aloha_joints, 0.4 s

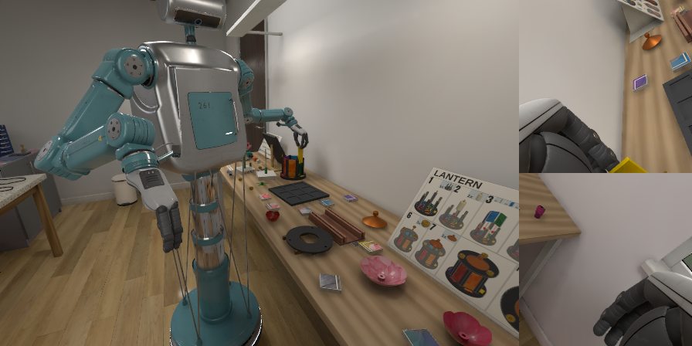R joints -4 41 4 121 25 -79 31, 399 -387 242, 0 0 -100, 97 -25 0, 30, tips 15 25 124, 21 69 125, 4 70 126. L joints -41 33 70 75 90 -74 -72, 99 667 200, 9 -2 -100, -100 4 -9, 0, tips 15 -38 124, 21 -51 125, 4 -53 125. Torso joints 508. Base. Camera 792 -584 499, -60 74 -31, 78 63 -3
[-0.713, 0.584, 1.218, 1.310, 1.573, -1.298, -1.257, 0.00, 0.015, -0.038, 0.124, 0.021, -0.051, 0.125, 0.004, -0.053, 0.125, -0.078, 0.709, 0.076, 2.115, 0.435, -1.373, 0.542, 0.31, 0.015, 0.025, 0.124, 0.021, 0.069, 0.125, 0.004, 0.070, 0.126, 0.508, 0.000, 0.000, 0.000]

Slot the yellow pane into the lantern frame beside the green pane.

[-0.615, 0.582, 1.136, 1.144, 1.550, -1.243, -1.401, 0.00, 0.017, -0.053, 0.118, 0.020, -0.041, 0.121, 0.004, -0.050, 0.123, -0.078, 0.709, 0.076, 2.115, 0.435, -1.373, 0.542, 0.31, 0.015, 0.024, 0.124, 0.021, 0.069, 0.125, 0.004, 0.070, 0.126, 0.508, 0.000, 0.000, 0.000]
